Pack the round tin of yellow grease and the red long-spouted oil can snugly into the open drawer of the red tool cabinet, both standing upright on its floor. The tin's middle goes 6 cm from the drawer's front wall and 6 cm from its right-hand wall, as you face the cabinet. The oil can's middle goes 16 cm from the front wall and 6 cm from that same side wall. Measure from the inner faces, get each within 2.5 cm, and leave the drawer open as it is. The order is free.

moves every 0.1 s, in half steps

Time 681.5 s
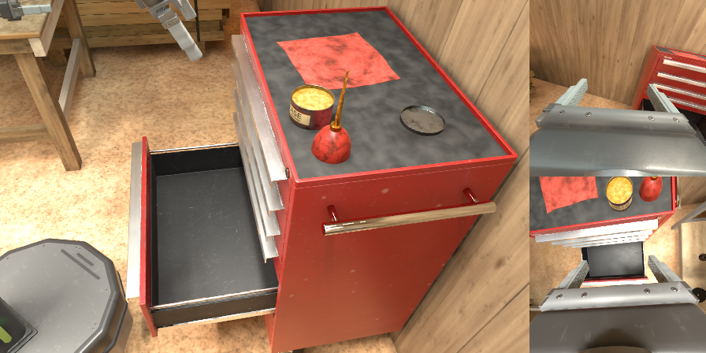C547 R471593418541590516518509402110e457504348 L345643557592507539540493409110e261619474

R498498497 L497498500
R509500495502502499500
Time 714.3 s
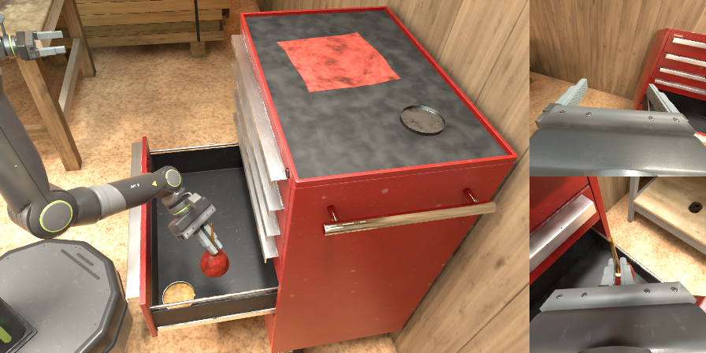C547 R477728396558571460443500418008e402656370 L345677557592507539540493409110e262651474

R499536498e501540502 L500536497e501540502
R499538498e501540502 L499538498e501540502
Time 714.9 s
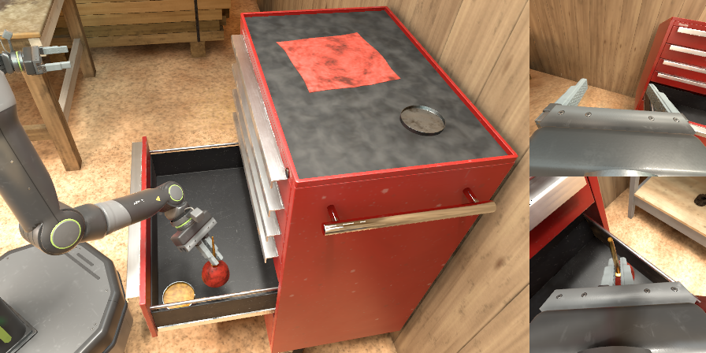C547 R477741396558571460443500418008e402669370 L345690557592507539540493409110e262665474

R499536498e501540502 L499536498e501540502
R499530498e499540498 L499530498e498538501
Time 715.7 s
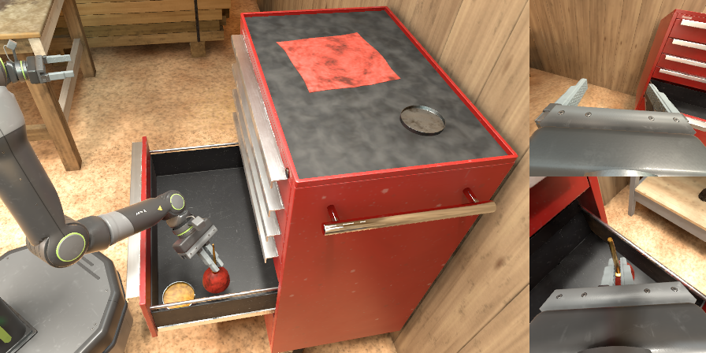C547 R477748396558571460443500418008e402678369 L345697557592507539540493409110e262673474

R498510497
R495522494 L499498498
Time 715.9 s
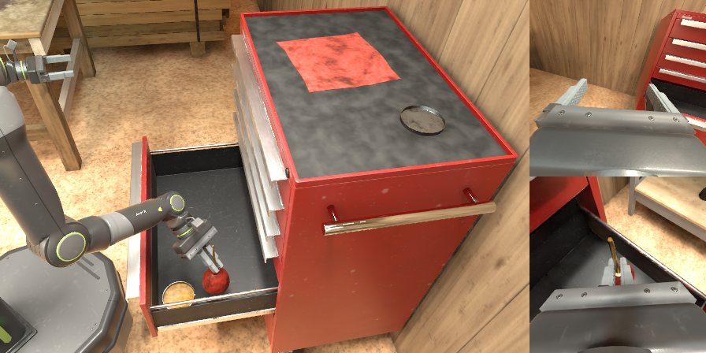C547 R477750396558571460443500418008e402678369 L345697557592507539540493409110e262673474

R494536492
R494546489
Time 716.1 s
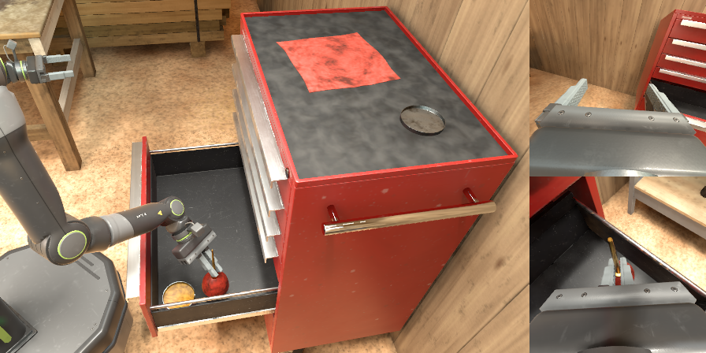C547 R477755395558571460443500418008e402678371 L345697557592507539540493409110e261673474

R494548489
R493546491
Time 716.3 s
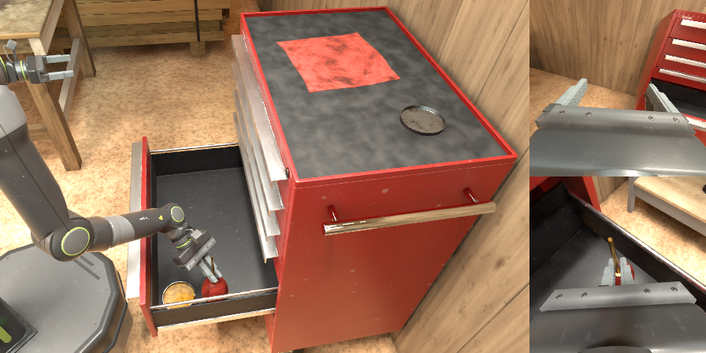C547 R476760394558571459443500418008e402678373 L345697557592507539540493409110e261673474

R494540492
R495534494
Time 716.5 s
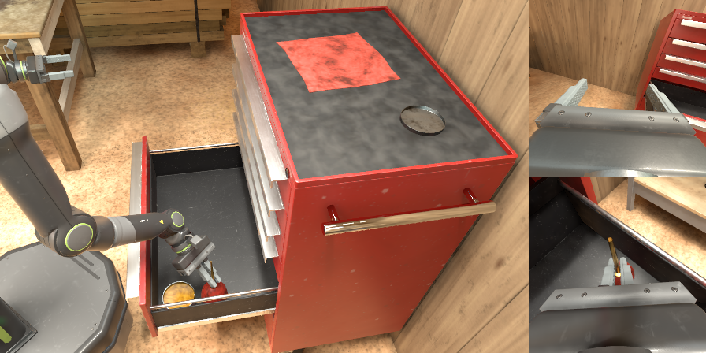C547 R475765393558571459443500418008e403679376 L345697557592507539540493409110e261673474

R496530495502500499500
R498524497
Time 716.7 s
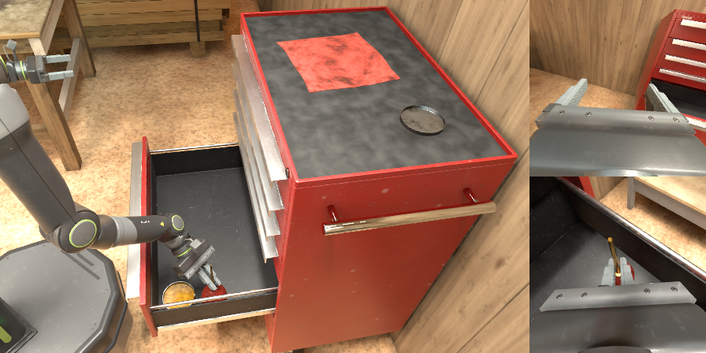C547 R475768393558571460443500418008e404679378 L345697557592507539540493409110e261673474

R498518497
R499512498
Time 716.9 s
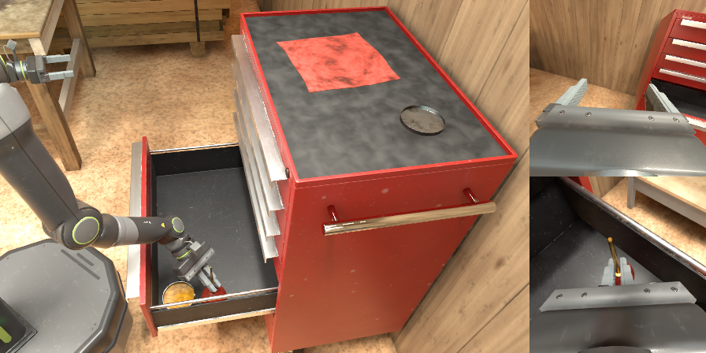C547 R475770393558571460443501418008e405679380 L345697557592507539540493409110e261673474

hold
R497502500
hold
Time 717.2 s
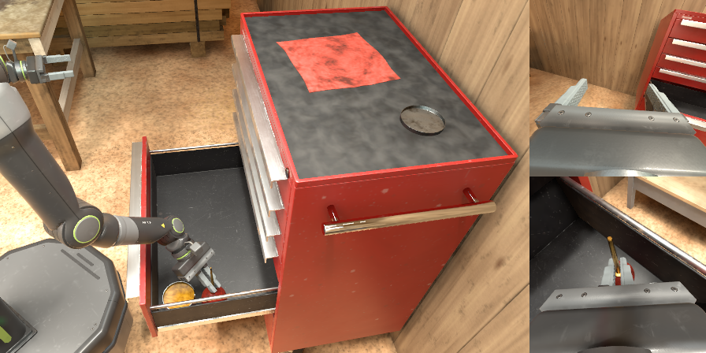C547 R475770392559570460443500418008e406679381 L345697557592507539540493409110e261673474

hold
R497502500500500500540
R497502500500500500540
R499502498500500500540
R499502498500500500540
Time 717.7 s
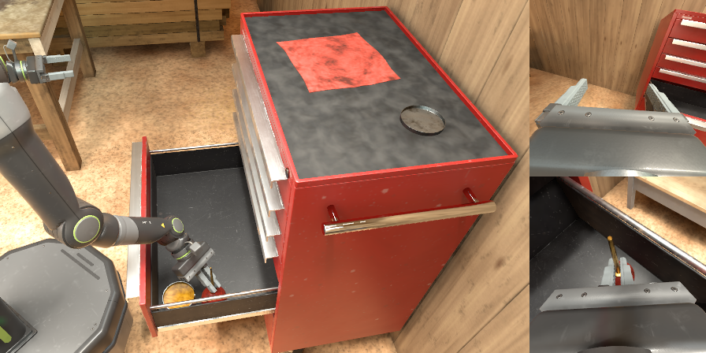C547 R475770392559570460443500418014e406679381 L345697557592507539540493409110e261673474

R500500500500500500536
hold
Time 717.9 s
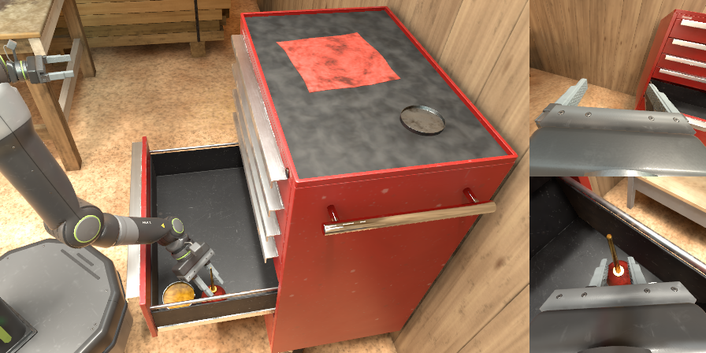C547 R475771393559570460443500418042e406679381 L345697557592507539540493409110e261673474

hold
hold
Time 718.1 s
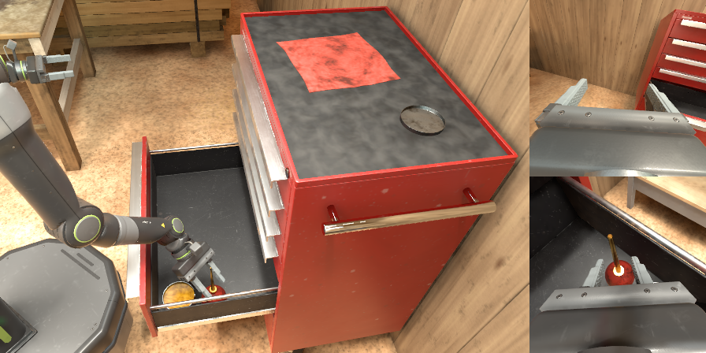C547 R475770393559570460443500418050e406679381 L345697557592507539540493409110e261673474

R496496501
R491490505
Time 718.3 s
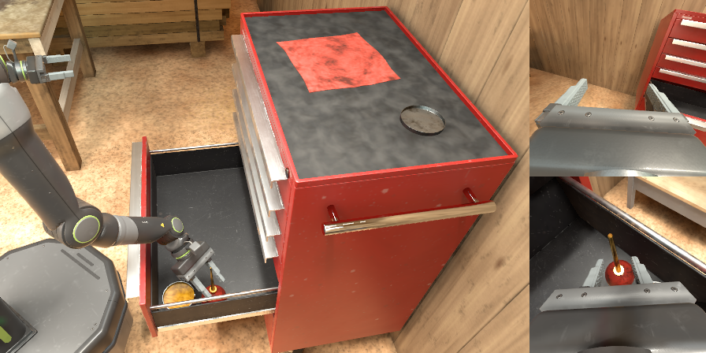C547 R474770393559570460443500418050e405679381 L345697557592507539540493409110e261673474

R485482509
R479474512
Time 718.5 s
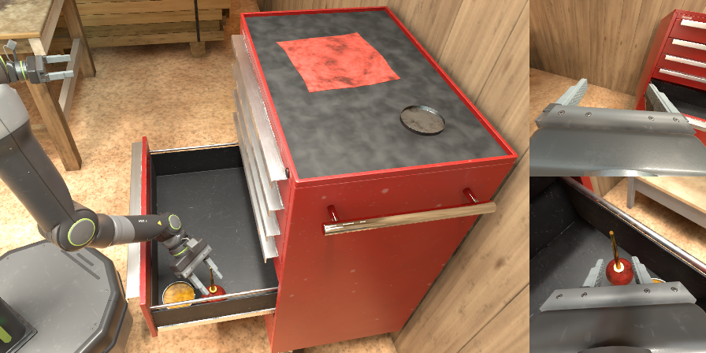C547 R473768394559570460443500418050e403679379 L345697557592507539540493409110e261673474

R474466515
R471460518
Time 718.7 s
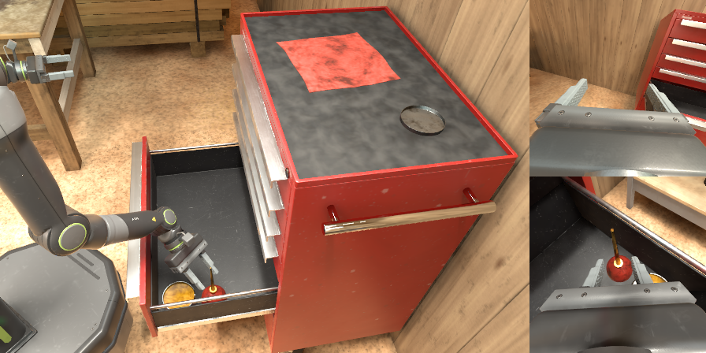C547 R469763396558570460443500418050e399679377 L345697557592507539540493409110e261673474

R472448519
R475434517
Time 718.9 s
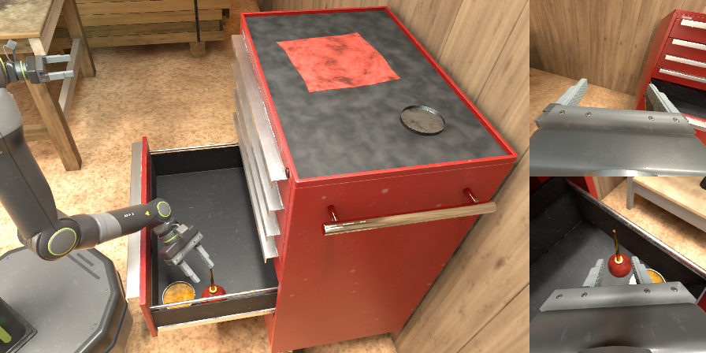C547 R466757399558571460443500418050e395680374 L345697557592507539540493409110e261673474

R480422513
R483412511
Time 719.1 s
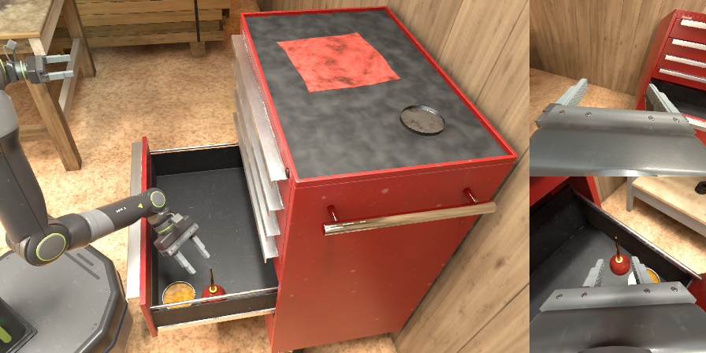C547 R464748400558570460443500418050e391679371 L345697557592507539540493409110e261673474

R485406509
R485404509
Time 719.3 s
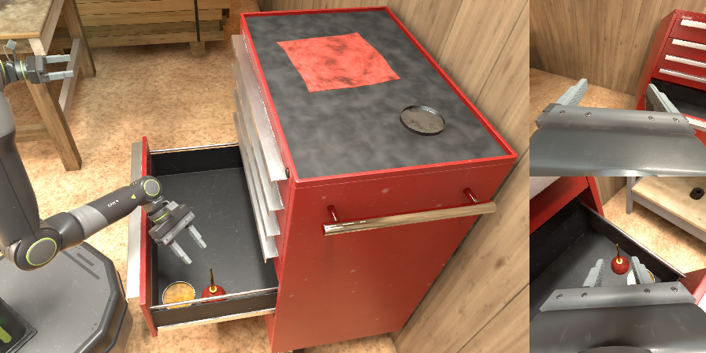C547 R462737401558571460443500418050e387679368 L345697557592507539540493409110e262673474

R487416510
R491438505
